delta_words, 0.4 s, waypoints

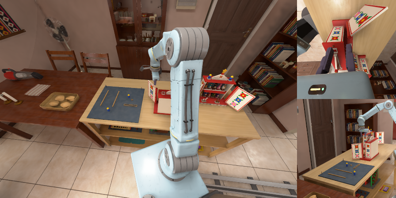R 44 462 587, 0 100 0, -6 0 100, 34. Base. Head -19 49. Camera 770, 0 76 65, 100 0 0

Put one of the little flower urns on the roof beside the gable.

R left 119 down 86 away 53 ccw 8 B500500500
